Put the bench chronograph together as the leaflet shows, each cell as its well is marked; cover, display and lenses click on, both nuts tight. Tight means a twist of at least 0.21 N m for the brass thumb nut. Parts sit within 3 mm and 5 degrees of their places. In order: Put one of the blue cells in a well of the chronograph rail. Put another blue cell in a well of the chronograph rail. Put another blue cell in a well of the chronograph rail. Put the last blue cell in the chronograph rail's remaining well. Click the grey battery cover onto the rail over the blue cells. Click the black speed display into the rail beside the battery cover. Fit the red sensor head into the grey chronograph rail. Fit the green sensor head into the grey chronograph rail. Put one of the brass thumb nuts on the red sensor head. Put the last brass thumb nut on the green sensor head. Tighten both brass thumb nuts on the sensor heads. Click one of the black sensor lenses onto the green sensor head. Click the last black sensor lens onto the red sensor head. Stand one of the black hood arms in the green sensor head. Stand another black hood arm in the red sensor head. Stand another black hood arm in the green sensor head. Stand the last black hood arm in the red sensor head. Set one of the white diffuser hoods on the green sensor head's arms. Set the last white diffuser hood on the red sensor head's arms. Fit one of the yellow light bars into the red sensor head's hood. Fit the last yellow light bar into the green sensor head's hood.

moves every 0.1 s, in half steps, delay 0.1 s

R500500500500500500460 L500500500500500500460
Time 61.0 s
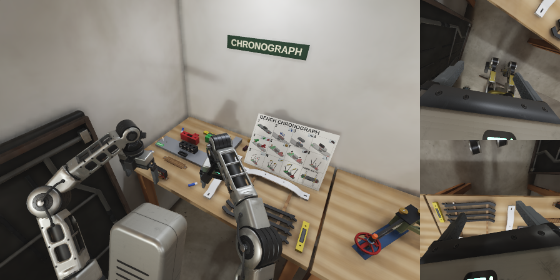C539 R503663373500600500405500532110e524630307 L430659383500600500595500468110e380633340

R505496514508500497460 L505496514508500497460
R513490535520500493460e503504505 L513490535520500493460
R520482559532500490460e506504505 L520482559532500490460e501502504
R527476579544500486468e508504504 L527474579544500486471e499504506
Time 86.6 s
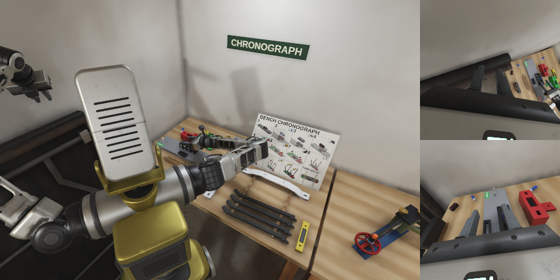C539 R453700496419533547550500587050e545654421 L340597425475582551590500544026e346583332

R387514500494492487500
R390528500494492487500
R396544498494492487500
R404556497495492489500
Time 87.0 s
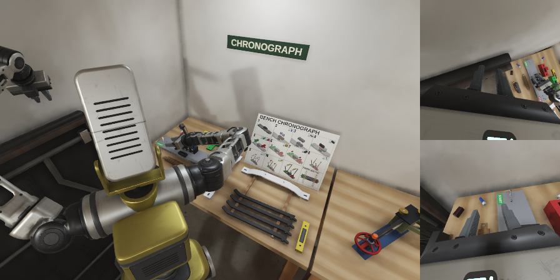C539 R428704496419543540545499589050e528649435 L340597425475582551590500544026e346583332

R423556499496492491500
R444548498495494493500
R469532498497496495500
R487514499
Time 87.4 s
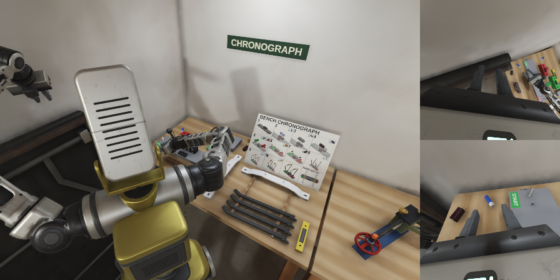C539 R413716495420549534540500592050e509653440 L340597425475582551590500544026e346583332

hold
hold
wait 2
R486512505
R472526513
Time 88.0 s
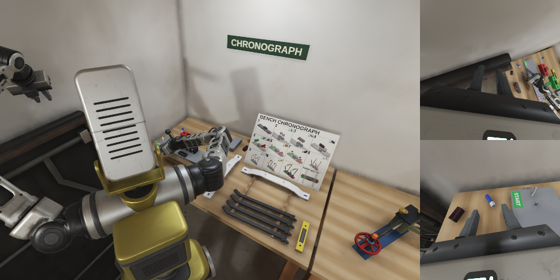C539 R412716496420550534539500592050e507653441 L340597425475582551590500544026e346583332

R462534515
R460532516
R463528514
R471526511
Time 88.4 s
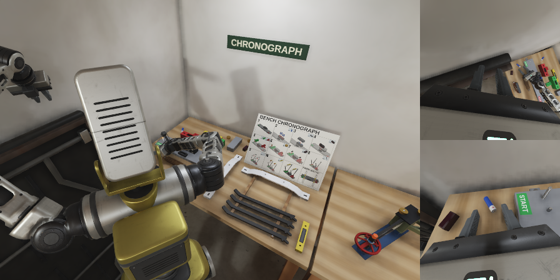C539 R404723499420550534539500592050e497659440 L340597425475582551590500544026e346583332

R483516507500500500500
R494506502500500500486
R500498500500500500500
hold
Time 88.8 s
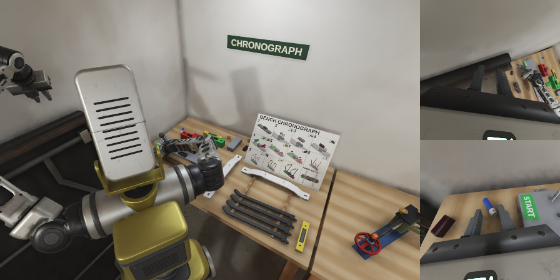C539 R401726500420550534539500592036e490663439 L340597425475582551590500544026e346583332

hold
R501500502500500500486
hold
R500500500500500500487
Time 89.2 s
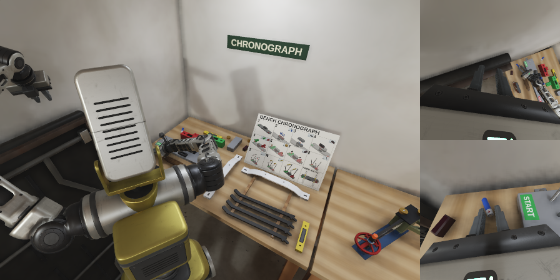C539 R401726500420550534539500592022e490663439 L340597425475582551590500544026e346583332

hold
hold
hold
R500500500500500500496
R500500500500500500504
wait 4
R500472500
R500444497501496502500
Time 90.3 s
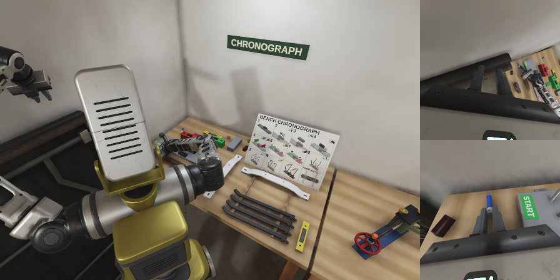C539 R401726500420550534539500592013e490663439 L340597425475582551590500544026e346583332

R509436479505478511500
R520442456511458522500
R529444445517446527500
R531442441523438528500
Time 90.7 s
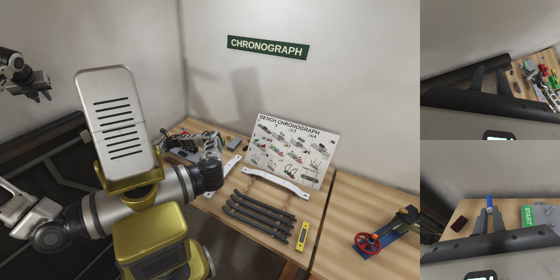C539 R403714496412542523524499597013e500659440 L339597425475582551590500544026e345583332

R533444440526436523500e517506496
R537448444532438517500e502488506
R540448457540442508500
R548450471548448495500
